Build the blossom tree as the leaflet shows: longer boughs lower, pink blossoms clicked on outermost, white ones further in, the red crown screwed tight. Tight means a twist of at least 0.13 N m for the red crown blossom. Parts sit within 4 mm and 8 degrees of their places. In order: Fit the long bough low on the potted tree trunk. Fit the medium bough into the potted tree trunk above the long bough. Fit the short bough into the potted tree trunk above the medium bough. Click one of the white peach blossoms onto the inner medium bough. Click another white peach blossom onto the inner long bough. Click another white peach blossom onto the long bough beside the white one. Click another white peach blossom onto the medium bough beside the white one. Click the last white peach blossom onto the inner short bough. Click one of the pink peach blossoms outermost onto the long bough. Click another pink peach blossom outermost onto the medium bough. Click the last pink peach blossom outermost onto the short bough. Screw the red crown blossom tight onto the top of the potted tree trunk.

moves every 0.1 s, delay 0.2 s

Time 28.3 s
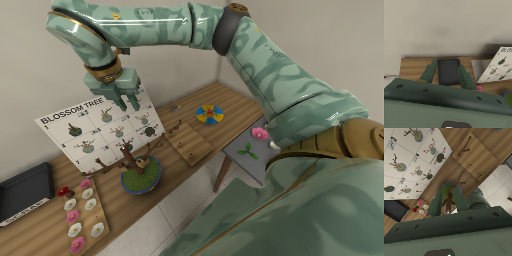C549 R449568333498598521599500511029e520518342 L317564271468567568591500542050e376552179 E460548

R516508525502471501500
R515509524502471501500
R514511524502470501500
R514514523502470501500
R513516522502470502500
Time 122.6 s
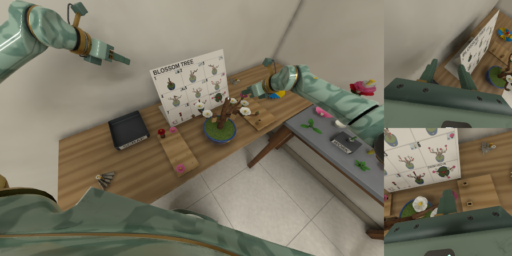C555 R559604378464574557584499554000e602555278 L430564378536567565587500451050e371546285 E514554

R534466487501506501500 L527541475496509502500
R542471484501507501511 L527543475496510502500
R546474483501508501500 L527544476496511503500
R547475483502509501511 L526543476496511504500
R547476483502510501500 L526544476495512504500
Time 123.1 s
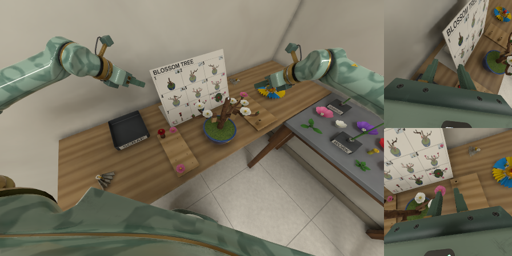C555 R572588372469574560589500546028e613547270 L444583366542572555579500439047e371550284 E514554

R547477483502510501510 L525545477495512504500
R548478483502511501500 L524545478496511504500
R549479483502511501500 L524545478497510504500
R549479482502510500500 L523544480497509503500
R549479482502510500500 L521541483498507503500
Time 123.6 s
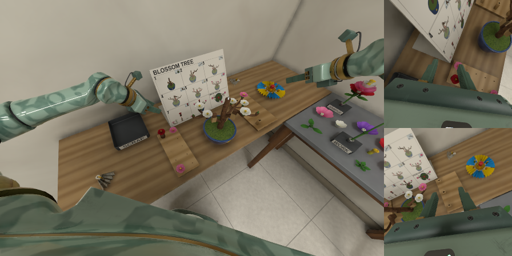C555 R598575363480571567596500529049e624542255 L458608353547579539564500423047e376561287 E514554

R549480482502510500500 L515533488499505502500
R549482482502509500500e508491478 L510522494499503501500
R548484482502508500500 L505511497
R545487483501507500500 L501503499
R534494487501505500500
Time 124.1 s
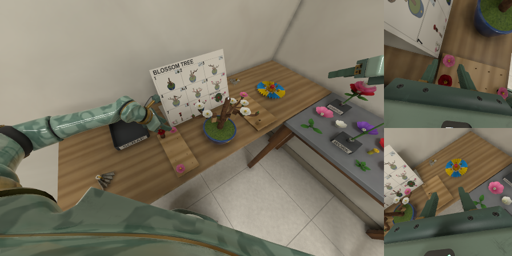C555 R625565354493568573599500510049e630538242 L468627346547583530554500416047e382572290 E514554

R523501492501504500500
R511502496
hold
hold
hold
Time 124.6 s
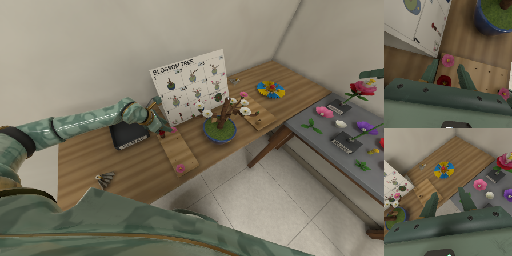C555 R642562348499567574600500502049e631537236 L469628346547583530554500416047e383572289 E514554

L506508502500501500500
L511516505
R500500500 L512521505
L510522504
L507519503
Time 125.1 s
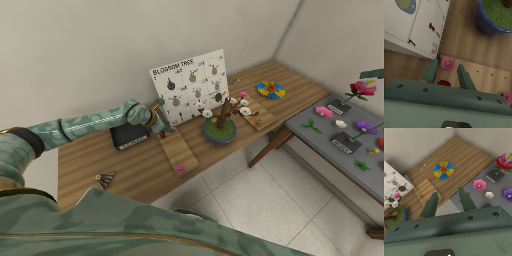C555 R642562348499567574600500501049e632537236 L472633347547583530553500415047e385575291 E514554

L504515502
L501508501
hold
hold
L500500499500500500485
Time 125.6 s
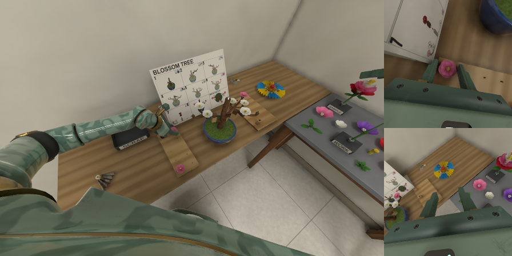C555 R642562348499567574600500501049e632537236 L475641349547583530553500415047e390580291 E514554

hold
hold
L499499500
hold
hold
hold
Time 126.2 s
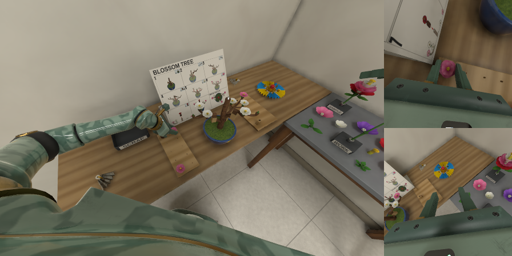C555 R642562348499567574600500502049e632537236 L474641349547583530553500415033e390580291 E514554

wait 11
L500491499
L501480498
L503469495e494486505
L506462491e493484506
L509458487e494484506
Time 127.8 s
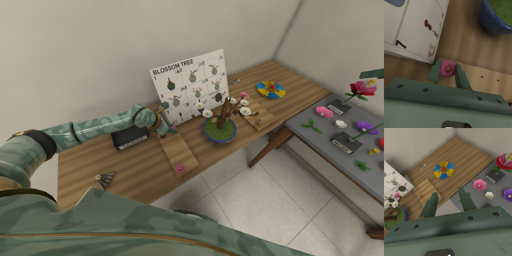C555 R642562348499567574600500502049e632537236 L475637348547583530553500415033e389578292 E514554

L510456484
L511454483
L512454483500500500500
L514455484
L515456483
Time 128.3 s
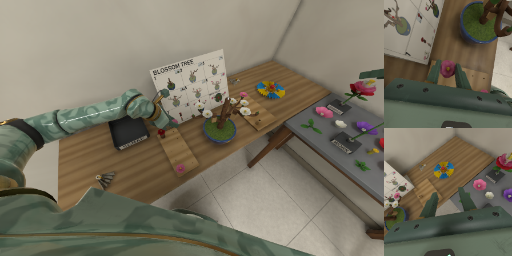C555 R642562348499567574600500502049e632537236 L479614341547583530554500416033e387570295 E514554

L516459484
L517464486
L516475492
L514487497
L508495499
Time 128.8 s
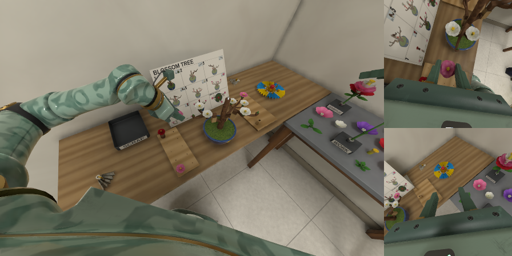C555 R642562348499567574600500501049e632537236 L487592333547583530554500416033e392564304 E514554

hold
L500499500
hold
L501500500
L506501503
L512503507
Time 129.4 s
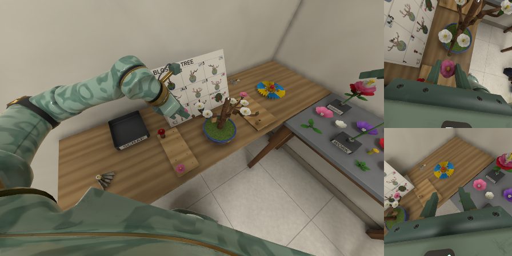C555 R642562348499567574600500501049e632537236 L491588332547583530554500416033e396563307 E514554

L515504509
L516505509
L515505508
L512506506
L507507503
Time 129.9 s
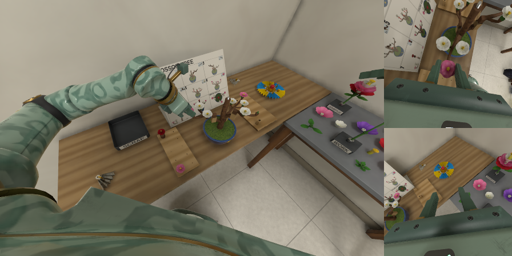C555 R642562348499567574600500501049e631537236 L497590336547583530553500415033e402565310 E514554

L502507501
L500507501
L499507501
hold
hold
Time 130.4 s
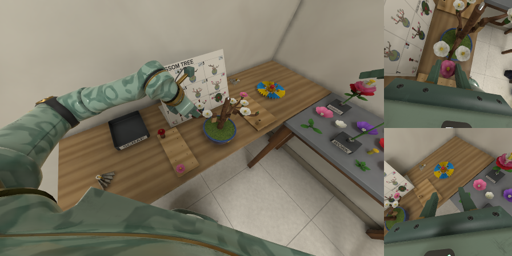C555 R642562348499567574600500501049e632537236 L501594338547583530553500416033e405567311 E514554

hold
L500500499500500500510
hold
hold
hold
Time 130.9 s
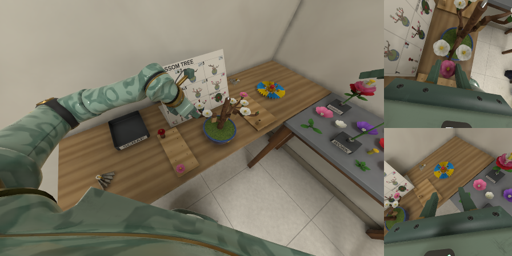C555 R642562348499567574600500502049e632537236 L500595338547583530554500416042e405568311 E514554

L500495500
L500489500
L500486499
L500486499
L500488500
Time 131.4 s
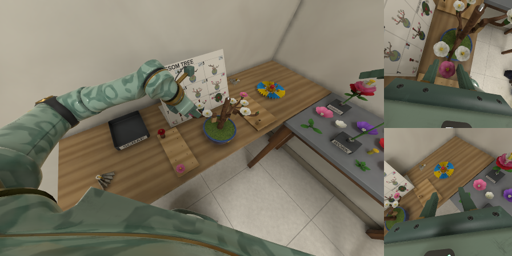C555 R642562348499567574600500501049e632537236 L501593338547583530554500416042e405567311 E514554

L499493500
L500498500500500500460
L500501500500500500460
L500504499500500500472
L499507499
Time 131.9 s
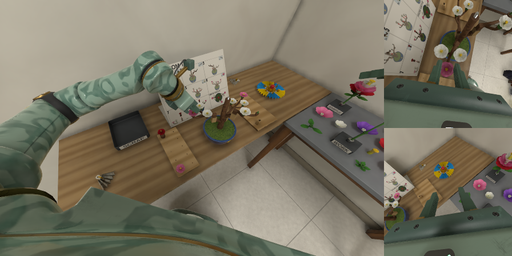C555 R642562348499567574600500502049e632537236 L501589338547583530554500416028e406564313 E514554

L499509499
L500510500
L500510500
L501511500
L501511500
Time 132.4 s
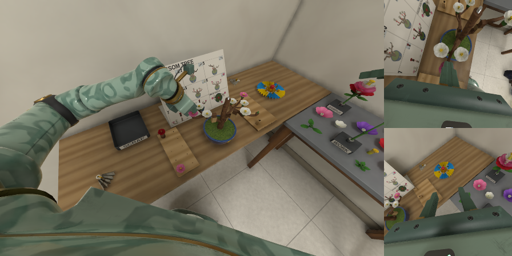C555 R642562348499567574600500502049e632537236 L500592338547583530554500416000e405566312 E514554

hold
L502510501
hold
hold
L502499501
L502489499499500500510
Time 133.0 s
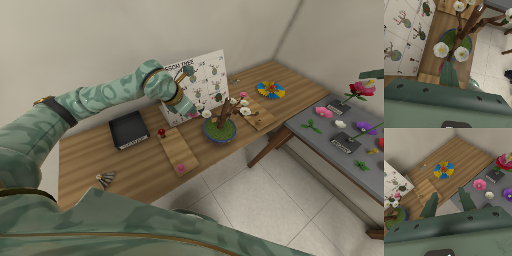C555 R642562348499567574600500502049e632537237 L500593338548582531553501415000e405567312 E514554

L496483489500505499500
L488485475501512499512
L482498465501519498500
L480513459501524497513
L481522458501527496500
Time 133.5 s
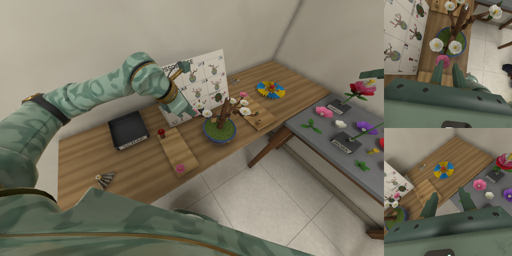C555 R642562348499567574600500502049e632537236 L497587331552582525543500410022e401564311 E514554

L482526459500528496512
L483530461500528496500
L483534464499526496500
L485539468499519497500
L488542473500512499500
